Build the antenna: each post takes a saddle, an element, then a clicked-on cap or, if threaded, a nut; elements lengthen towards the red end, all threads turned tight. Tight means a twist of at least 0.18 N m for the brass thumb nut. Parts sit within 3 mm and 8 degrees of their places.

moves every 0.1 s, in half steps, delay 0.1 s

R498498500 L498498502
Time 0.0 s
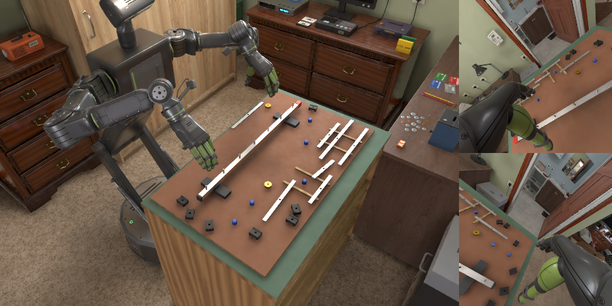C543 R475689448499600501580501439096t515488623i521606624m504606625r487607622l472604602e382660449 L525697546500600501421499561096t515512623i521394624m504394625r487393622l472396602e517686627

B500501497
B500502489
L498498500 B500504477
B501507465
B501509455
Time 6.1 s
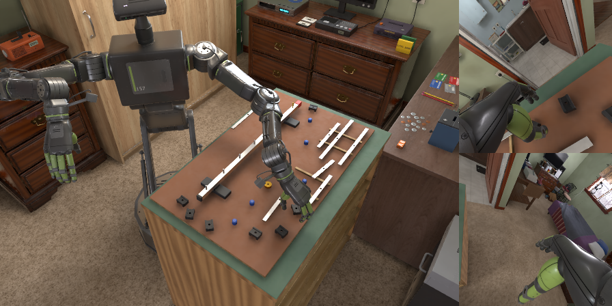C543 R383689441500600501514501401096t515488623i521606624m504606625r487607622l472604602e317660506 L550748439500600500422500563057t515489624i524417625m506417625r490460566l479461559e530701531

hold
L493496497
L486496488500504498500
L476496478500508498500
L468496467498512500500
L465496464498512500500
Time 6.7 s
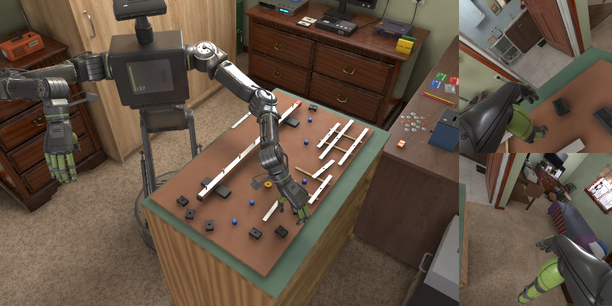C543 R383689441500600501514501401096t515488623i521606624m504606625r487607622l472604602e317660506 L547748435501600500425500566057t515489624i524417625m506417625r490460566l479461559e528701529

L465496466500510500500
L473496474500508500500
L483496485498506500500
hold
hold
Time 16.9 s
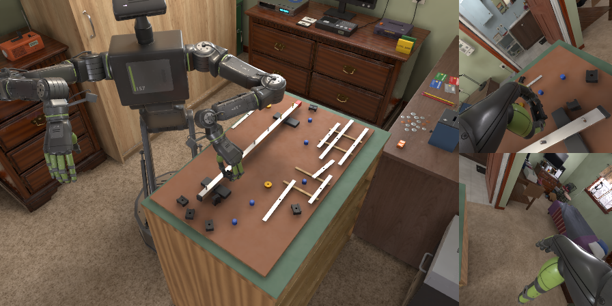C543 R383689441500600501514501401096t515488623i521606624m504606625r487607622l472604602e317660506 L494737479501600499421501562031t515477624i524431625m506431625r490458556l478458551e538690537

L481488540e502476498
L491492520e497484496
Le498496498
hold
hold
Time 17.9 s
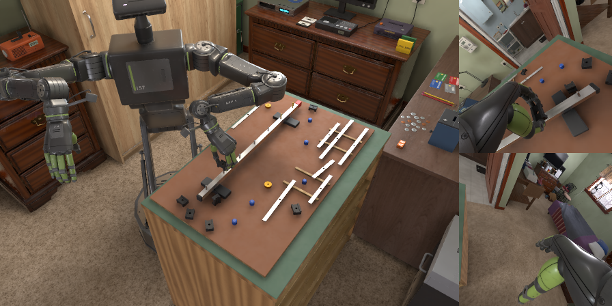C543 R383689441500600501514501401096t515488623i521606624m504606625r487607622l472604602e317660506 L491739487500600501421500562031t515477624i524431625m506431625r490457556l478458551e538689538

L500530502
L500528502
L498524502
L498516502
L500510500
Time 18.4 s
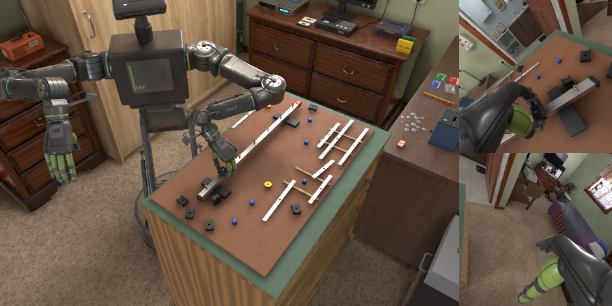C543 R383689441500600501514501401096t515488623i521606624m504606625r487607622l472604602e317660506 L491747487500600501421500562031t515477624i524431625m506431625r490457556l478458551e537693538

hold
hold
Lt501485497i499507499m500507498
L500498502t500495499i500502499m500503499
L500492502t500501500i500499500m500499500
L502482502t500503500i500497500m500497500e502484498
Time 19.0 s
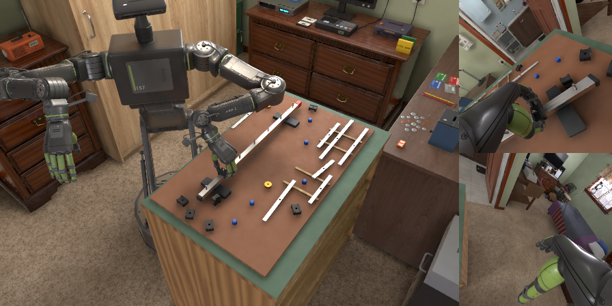C543 R383689441500600501514501401096t515488623i521606624m504606625r487607622l472604602e317660506 L491748487500600501421500562032t515478624i524431625m506431625r490457556l478458551e537693538

L512470500t500504500i500495500m500495500
L530462499t500506500i500493500m500493500r500502503l501502503
L558466493i500495500r500501503l500501503
L579478490t500502500r500502506l500502505
L599490486r500501503l500501503
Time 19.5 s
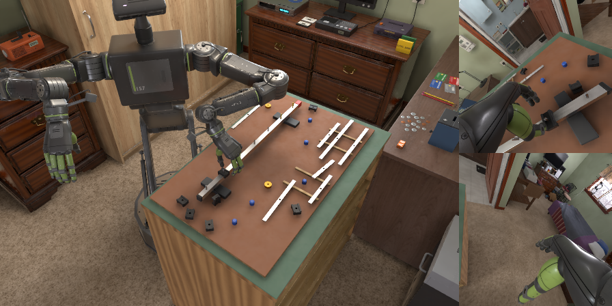C543 R382689441500600501514501401096t515488623i521606624m504606625r487607622l472604602e317660506 L500741485500600501421500562047t515485624i524423625m507423625r490458559l478459554e543688546

L611502484t500499500
L617508483r500500502l501500502
L615510483
L613508483r500500502e514488544
L613510483r500500502l500500502
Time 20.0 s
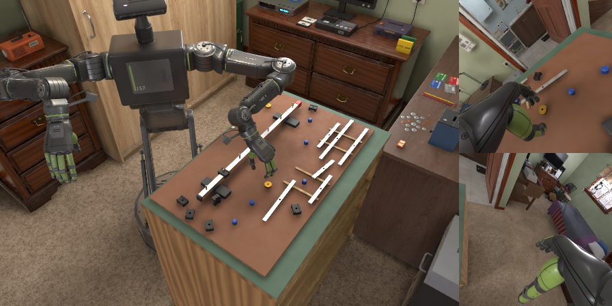C543 R383689441500600501514501401096t515488623i521606624m504606625r487607622l472604602e317660506 L531742480500600501421499562046t515484624i524423625m507422625r490459563l479461558e549685563

L612508481r500500502
L611510484
L613510483r500501501
L611508482r500501501
L599508484
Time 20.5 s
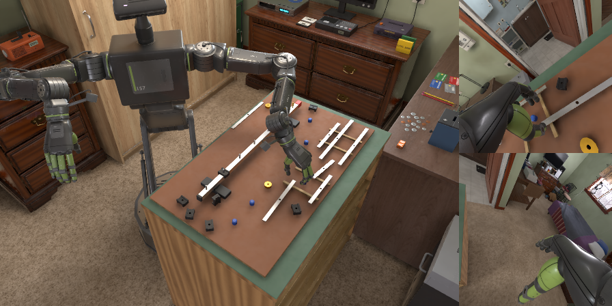C543 R383689441500600501514501401096t515488623i521606624m504606625r487607622l472604602e317660506 L563746475500600501421499562046t515484624i524423625m507422625r490460566l478461560e550686566

L581506487
L557504492
L531500494
L512498498
hold
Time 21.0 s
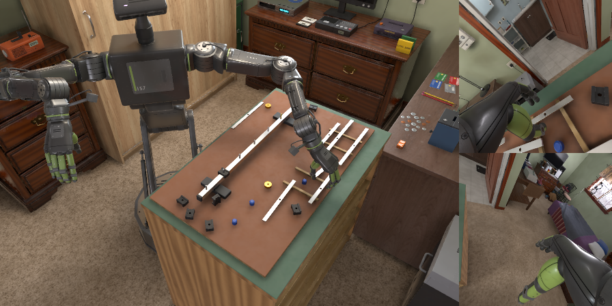C543 R383689441500600501514501401096t515488623i521606624m504606625r487607622l472604602e317660506 L580747472500600501421499562046t515484624i524423625m507422625r490460566l478461560e549687563

hold
hold
hold
L498504500t500495500i500505500m500505500
L498512500
L498514500t500495500i500505500m500505500
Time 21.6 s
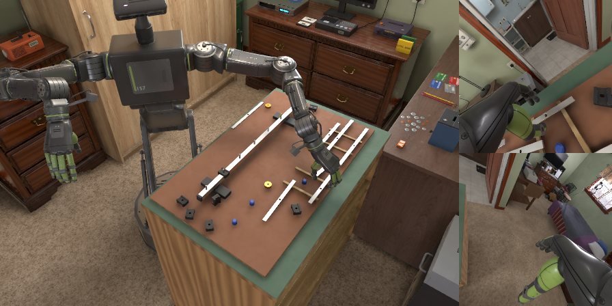C543 R383689441500600501514501401096t515488623i521606624m504606625r487607622l472604602e317660506 L580749472500600500421500562041t515481624i524426625m506425625r490460566l478461560e549688562

L496512501t500496500i500504500m500505500e499498492
L496512503t500496500i500504500m500505500
L498512500t500496500i500504500m500505500
L498514502t500496500i500504500m500505500
L498514502t500496500i500504500m500505500
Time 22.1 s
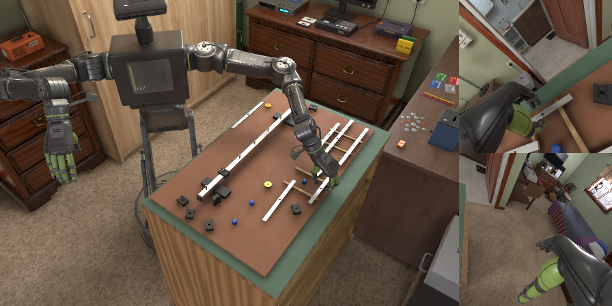C543 R383689441500600501514501401096t515488623i521606624m504606625r487607622l472604602e317660506 L580753472500600500421500562028t515475624i524432625m506433625r490460566l478461560e549688561

L498512502t500496500i500504500m500505500
L498512500t500496500i500504500m500505500
L498508502t500496500i500504500m500505500
L496502503t500496500i500504500m500505500
L496498503500498500500t500496500i500505500m500505500
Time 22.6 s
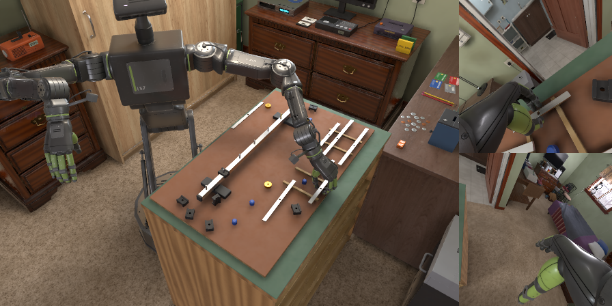C543 R383689441500600501514501401096t515488623i521606624m504606625r487607622l472604602e317660506 L580757472500600500421500562015t515469624i524439625m506441625r490460566l478461560e549689561

Lt500498500i500505500m500501500
L498496500t500501500i500505500
L498494500500502500500t500496499i500501500m500503499
L498492502t501488497i499503499m499506498r500500498l501500499
L496488503t502482494i498505497m499508496r500500497l501500497
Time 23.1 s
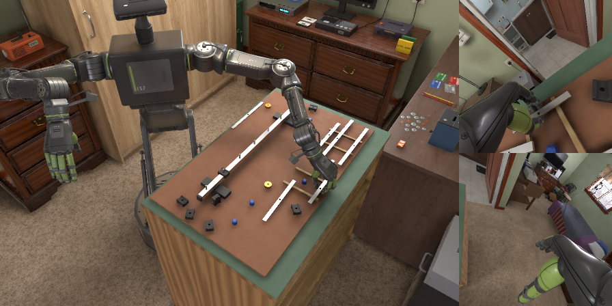C543 R383689441500600501514501401096t515488623i521606624m504606625r487607622l472604602e317660506 L580757472500600501421499561012t515470625i524443626m507442626r490460566l478461560e549689561

L491478504500504500500t502481494i498508497m499509496r500500497
L481470506500508500500i498509497m500510496r500500497l500500497
L461466507498518500500r500500497
L437466510498532500500t501483494r500500497l500500498
L415470515500542500500r500500497l501499498
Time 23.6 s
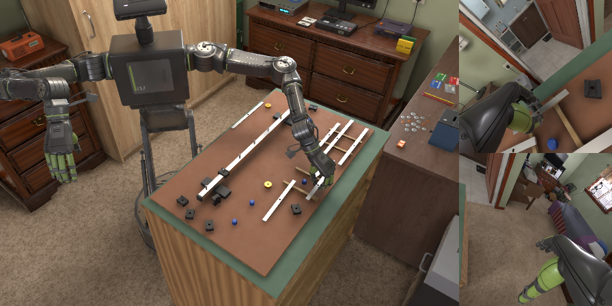C543 R383689441500600501514501401096t515488623i521606624m504606625r487607622l472604602e317660506 L576752473500600500426500567009t516467624i523442626m507443626r490460561l479460556e550687564

L402474518500548500500
L398476519500550500500r500499497l500499498
L396476519500552500500
L396476519500552500500
L396478519500552500500r499499499l500499498
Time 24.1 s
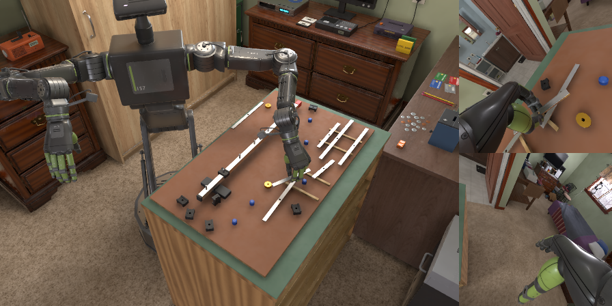C543 R383689441500600501514501401096t515488623i521606624m504606625r487607622l472604602e317660506 L547744477500600500468500595009t516467624i523443626m507443626r490459557l479459553e552684576

L396478519502552502500
L395476517502552502500
L395476517500552500500t500483494r500498499e502492491
L396480519500550500500
L396482519500550502500
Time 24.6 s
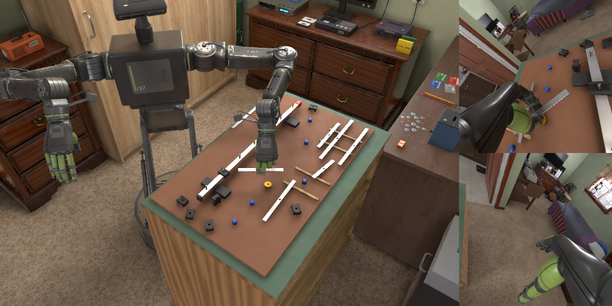C543 R383689441500600501514501401096t515488623i521606624m504606625r487607622l472604602e317660506 L519739482501600500516500599009t515467624i523443626m507443626r490458556l478458551e552683575

L398486519500550502500
L403488516500548500500
L415492514500542500500
L439494511500530502500
L461494509500520502500
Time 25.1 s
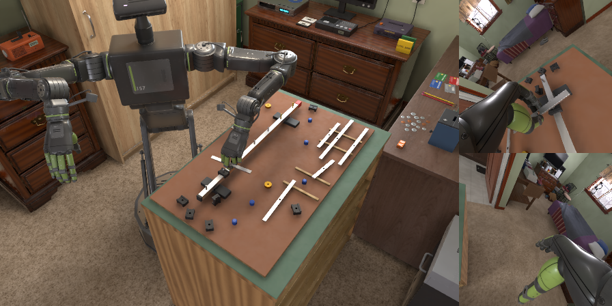C543 R383689441500600501514501401096t515488623i521606624m504606625r487607622l472604602e317660506 L493736486500600500557500582009t515467624i523443626m507443626r490457556l478458551e550684567

L481496508
L494498503
hold
hold
L498502502500502498500i499508497m498510495
